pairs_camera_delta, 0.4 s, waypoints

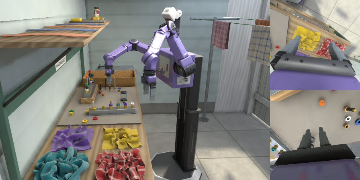R -225 -68 1959, 0 94 33, 8 -33 94, 28. L 81 30 1283, 0 94 33, 28 32 -90, 94. Base. Camera 749, 0 -94 -33

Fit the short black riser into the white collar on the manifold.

R: position x=-18 y=-17 z=+162 rotation rx=+0.4 ry=+0.2 rz=-0.5 | L: position x=+0 y=+0 z=+0 rotation rx=-0.1 ry=+0.0 rz=+0.0 | base forward=+0 left=+0 turn_left=+0.0
